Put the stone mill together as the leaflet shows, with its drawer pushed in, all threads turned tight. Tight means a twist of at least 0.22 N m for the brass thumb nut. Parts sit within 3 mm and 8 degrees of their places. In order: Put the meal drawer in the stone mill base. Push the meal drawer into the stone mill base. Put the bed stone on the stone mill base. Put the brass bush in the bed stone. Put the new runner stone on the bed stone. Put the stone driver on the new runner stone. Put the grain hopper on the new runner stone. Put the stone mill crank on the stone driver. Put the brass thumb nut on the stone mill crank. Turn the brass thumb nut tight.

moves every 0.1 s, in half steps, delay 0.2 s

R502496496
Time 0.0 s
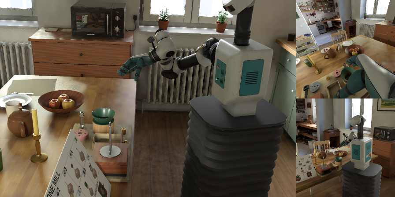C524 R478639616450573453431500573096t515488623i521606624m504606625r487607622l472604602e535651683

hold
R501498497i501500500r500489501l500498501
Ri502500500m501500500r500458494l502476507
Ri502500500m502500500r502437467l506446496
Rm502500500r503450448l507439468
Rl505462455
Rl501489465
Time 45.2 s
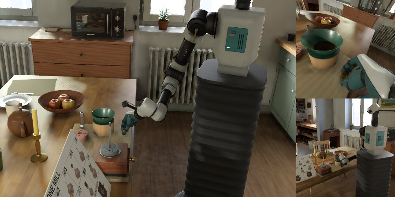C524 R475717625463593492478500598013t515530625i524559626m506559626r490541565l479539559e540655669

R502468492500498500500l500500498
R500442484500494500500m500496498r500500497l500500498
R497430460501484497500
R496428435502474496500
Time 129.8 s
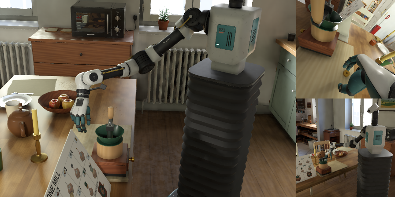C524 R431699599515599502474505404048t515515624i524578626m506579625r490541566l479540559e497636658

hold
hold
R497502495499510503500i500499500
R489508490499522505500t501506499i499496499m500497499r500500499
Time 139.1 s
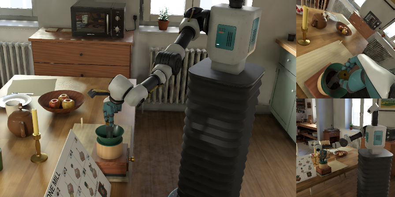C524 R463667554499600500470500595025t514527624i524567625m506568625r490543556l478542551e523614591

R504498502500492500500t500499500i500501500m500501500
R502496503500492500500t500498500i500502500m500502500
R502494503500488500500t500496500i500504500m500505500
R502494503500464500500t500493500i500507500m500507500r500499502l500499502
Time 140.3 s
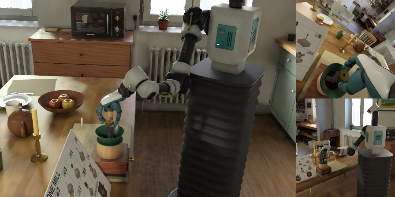C524 R463667555500600499401500510041t515519625i524574625m506575625r490541564l478539558e536643608

R502496499498392501500r500499501
R502496499500392500500
R503496501500390500500
R504496500500388500500
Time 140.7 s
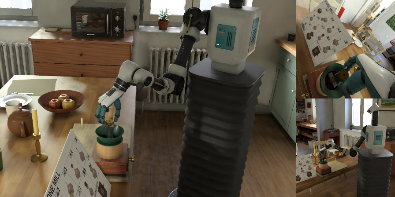C524 R463667555499600500424499435040t515519625i524574625m506575625r490541566l479539559e532650622

R504496500499390498500
R503496501501390497500
R503496501501392497500
R502494499499406498500
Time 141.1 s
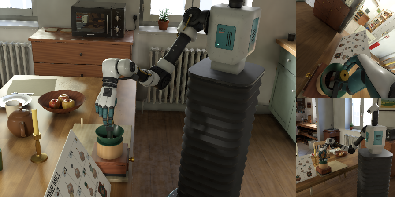C524 R463667555499600500497500400040t515519625i524574625m506575625r490540566l479539559e516646632

R503492501499446498500
hold
hold
R504496502500500500500
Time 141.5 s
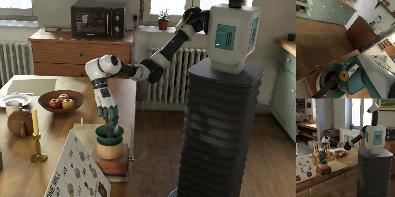C524 R463667554499600499549500413040t515519625i524574625m506575625r490540566l479539559e506636626

hold
hold
R502496499
Rt500503500i500497500m500498500
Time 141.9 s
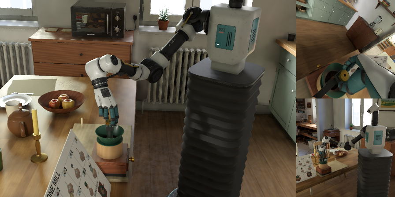C524 R463666555499600499549500413040t515519625i524574625m506575625r490540566l479539559e505636626

Rt500506500i500495500m500490500
R503496501500504500500i500495500m500493500
R503496501500506500500t500505500i500495500m500495500
R503496501500506500500t500501500i500495500
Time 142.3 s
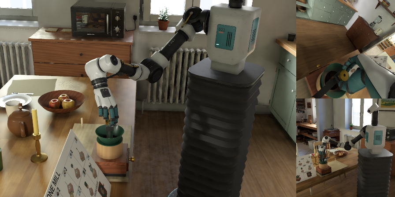C524 R463666554500600499549500413032t515523625i524571625m506569625r490540566l479539559e505635626

R503498501500504500500t500504499i500499499m500498499
R503498501500506500500t501509498i499498499m500495498r500500498l500500499
R504498502500536500500t501515496i499495498m500493497r500500497l500500497
R503498501500578500500
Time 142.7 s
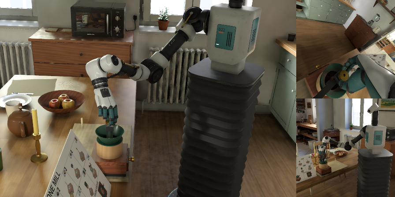C524 R463666554500600499546500411028t515524625i524567625m506567625r490540566l479539559e506636627

R504496500500602500500t501514497i499494499m499492498r500500497l501501497
R504496500500610500500r500500497
R503496501500610500500l501501498
R503498501500610500500t502513497r500500497l500500498
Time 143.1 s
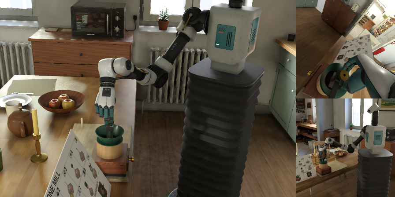C524 R463667555500600500488500401026t514526624i523567625m506567625r490540562l479540556e513644632

R503498501501610502500
R503498501501610502500r500501497l500500498
R503498501501610502500
R503498501503610501500
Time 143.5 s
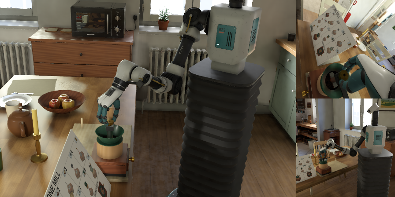C524 R463667554500600499419500441026t515526624i523567625m506567625r490540559l479540553e530650625

R503498501502610499500r500501498l500501499
R503498501502608499500
R503498501502608499500
R503496501500604500500t501514496r499502499l500501499
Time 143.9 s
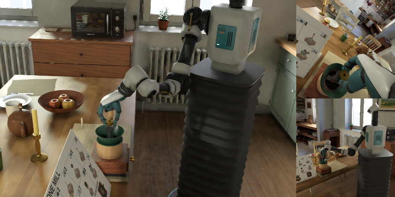C524 R463667554500600499402501520026t515526624i523567625m506566625r490541557l479541552e537644611

R503496501500594500500
R501496502500580500500
R503496501500568500500
R504496502500556500500
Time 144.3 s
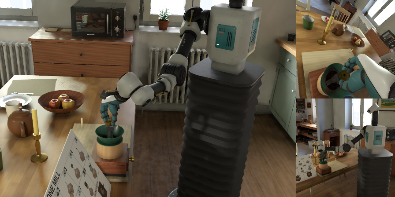C524 R463667554500600499441500580026t515525624i523567625m506566625r490543556l478542551e530629597

R504496502499530498500t501510498i500497499m500495498
hold
hold
hold
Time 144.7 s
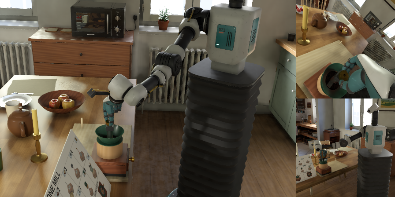C524 R463667554500600500470500595026t515525624i523567625m506566625r490543556l478542551e523615591

hold
R504496502
R502496503
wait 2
R502496503501496502500t501506499i500498500m500497499
R502496503501486502500t500501500i500499500m500499500
R504496502500462500500t500499500i500502500m500502500
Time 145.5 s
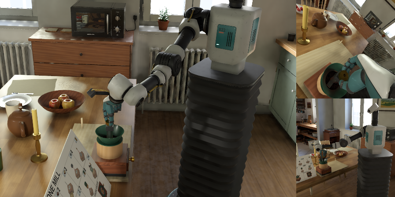C524 R463667554500600499469501595026t515525624i524566625m506566625r490543556l478542551e523615591

R504496502498438501500t500497500i500504500m500504500
R504496502498424501500t499495500i500507500m500508500r500499501l500499501
R504496502501410502500r500499502
R504498500501398502500t500498500r500498506l501498505
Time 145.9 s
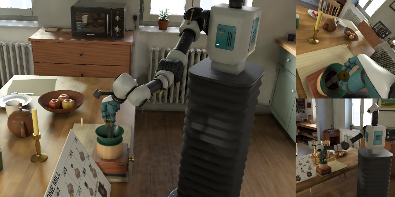C524 R462667555500600499445501584031t515522625i524568625m506568625r490543556l478542551e528626596

R504498500501392502500r500499504l501499504
R503496501501390502500i500501500r500499506l501499506
R501496502501390502500r500499505
R501498502498390501500r500498503l500499504
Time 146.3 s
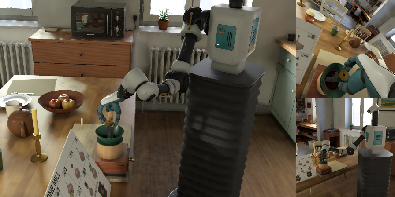C524 R463667555500600499403501525040t515519625i524574625m506575625r490541560l478540555e536642608

R503498501498390501500r500500502
R503496498500392500500r500500501
R503496498500390500500l501500500
R502496499500390500500
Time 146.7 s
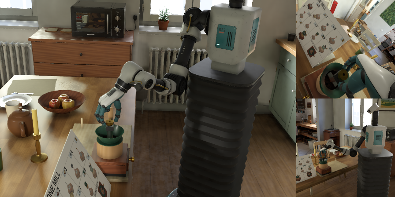C524 R463667555499600500416499445041t515519625i524574625m506575625r490540565l478539559e533650622

R503496501499390498500
R503496501501390497500
R503496501501390497500
R503494501499402498500
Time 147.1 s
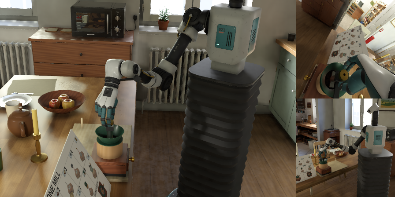C524 R463667555499600500484500401041t515519625i524574625m506575625r490540566l479539560e516647632

R503492501498442497500
R504492502499480498500
hold
R504496502
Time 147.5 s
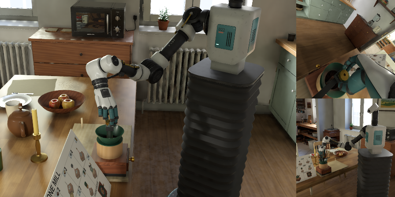C524 R462667554499600499548500412041t515519625i524574625m506575625r490540566l479539560e506636627

Rt500506500i500494500m500493500
R502496499500502500500i500490500m500490500
R502496499500504500500t500506500m500495500
R503496501500506500500t500505500i500499500m500501500
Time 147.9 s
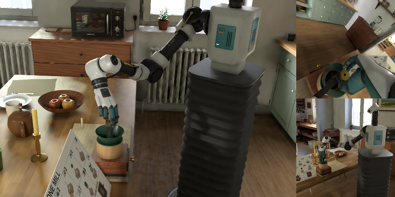C524 R463667555499600499549500413038t515520625i524573625m506573625r490540566l479539560e505636627

R504498502500506500500t500501500i499500500m500499500
R504498502500506500500t501506498i499497499m500496499
R503498501500514500500t502510497i499493498m500492498r500500497l500500498
R503498501502552499500t502514496i499491498m500491497l501500497
